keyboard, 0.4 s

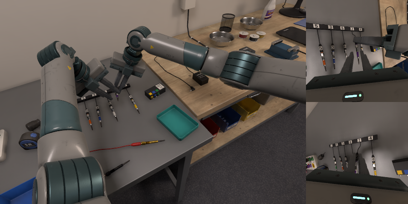R -186 491 566, -49 87 0, 87 49 7, 11. L -186 456 502, 33 87 37, 78 -47 41, 27. Camera 548, -4 71 70, 100 5 0

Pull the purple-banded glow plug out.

R> x11 L> d2 f6 w3
